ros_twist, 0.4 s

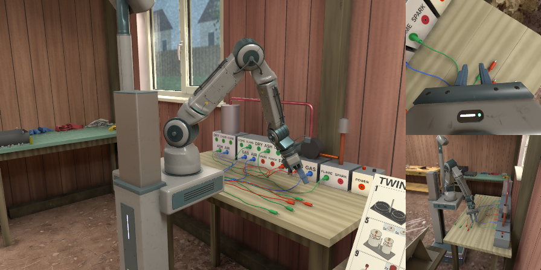R 410 -352 87, 26 -43 -86, -85 -53 1, 26. Base. Camera -765 -890 522, 71 67 -19, 68 -73 -2

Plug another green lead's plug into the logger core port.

twist: {linear: {x: -0.140, y: 0.001, z: -0.014}, angular: {x: 0.00, y: 0.01, z: -0.67}}
gripper: {position: 0.026}
cmd_vel: {linear: {x: 0.000, y: 0.000}, angular: {z: 0.000}}
